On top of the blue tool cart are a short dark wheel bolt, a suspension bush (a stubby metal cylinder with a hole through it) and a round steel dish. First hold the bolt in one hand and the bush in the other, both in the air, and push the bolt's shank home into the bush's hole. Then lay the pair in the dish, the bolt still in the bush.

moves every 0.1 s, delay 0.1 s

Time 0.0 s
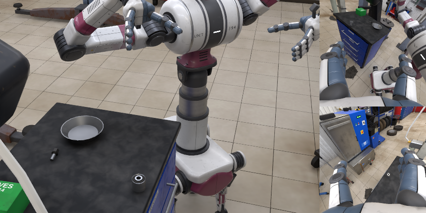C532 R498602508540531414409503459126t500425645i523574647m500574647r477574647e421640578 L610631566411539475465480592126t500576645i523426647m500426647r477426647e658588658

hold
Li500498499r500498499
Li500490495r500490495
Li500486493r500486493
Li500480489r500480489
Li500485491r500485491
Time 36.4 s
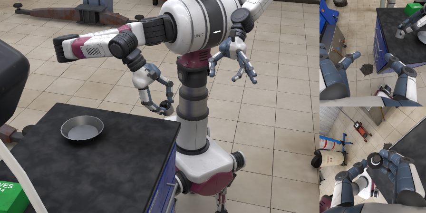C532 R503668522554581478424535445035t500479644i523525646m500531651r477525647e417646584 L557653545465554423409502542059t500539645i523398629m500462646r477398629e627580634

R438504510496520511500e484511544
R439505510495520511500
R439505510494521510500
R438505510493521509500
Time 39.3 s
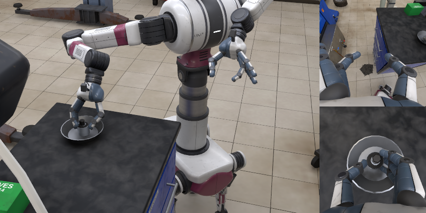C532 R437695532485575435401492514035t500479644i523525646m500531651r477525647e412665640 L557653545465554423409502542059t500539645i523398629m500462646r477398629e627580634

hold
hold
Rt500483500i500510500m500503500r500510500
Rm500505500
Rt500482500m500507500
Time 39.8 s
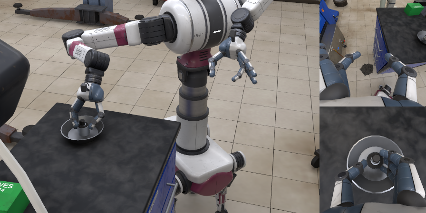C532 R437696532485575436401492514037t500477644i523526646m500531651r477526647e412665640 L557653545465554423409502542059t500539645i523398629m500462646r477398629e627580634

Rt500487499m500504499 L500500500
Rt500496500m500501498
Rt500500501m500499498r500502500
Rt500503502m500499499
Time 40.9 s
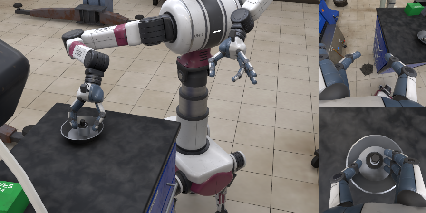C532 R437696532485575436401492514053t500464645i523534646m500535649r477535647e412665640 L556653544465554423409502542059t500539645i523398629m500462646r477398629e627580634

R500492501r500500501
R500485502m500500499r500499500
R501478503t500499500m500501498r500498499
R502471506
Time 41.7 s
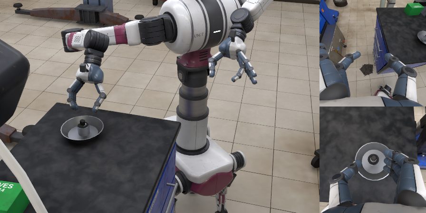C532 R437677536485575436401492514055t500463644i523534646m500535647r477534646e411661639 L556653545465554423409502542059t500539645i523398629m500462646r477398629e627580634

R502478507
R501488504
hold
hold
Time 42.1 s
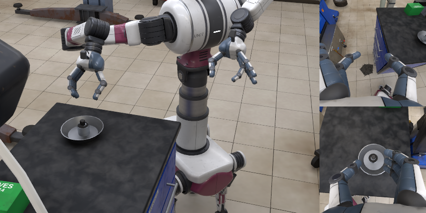C532 R438668539485575436401492514055t500463644i523534646m500536647r477534646e410660637 L556653545465554423409502542059t500539645i523398629m500462646r477398629e627580634

hold
hold
hold
hold
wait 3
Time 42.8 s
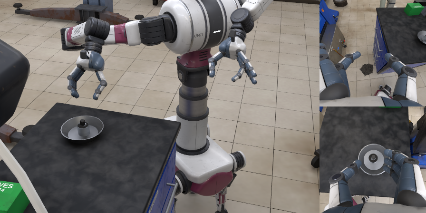C532 R438668539485575436401492514055t500463644i523534646m500536647r477534646e410659637 L556653545465554423409502542059t500539645i523398629m500462646r477398629e627580634

hold
hold
hold
hold
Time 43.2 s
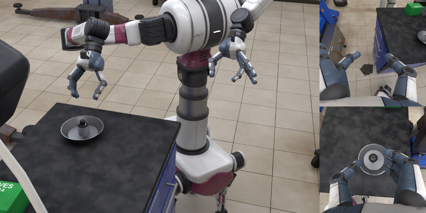C532 R438668539485575436401492514055t500463644i523534646m500536647r477534646e410659637 L556653545465554423409502542059t500539645i523398629m500462646r477398629e627580634

hold
hold
hold
hold
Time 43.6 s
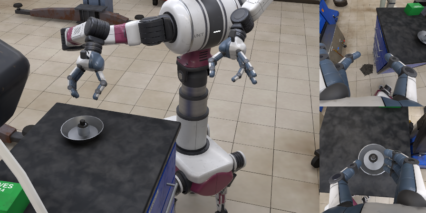C532 R438668539485575436401492514055t500463644i523534646m500536647r477534646e410659637 L556653545465554423409502542059t500539645i523398629m500462646r477398629e627580634

done
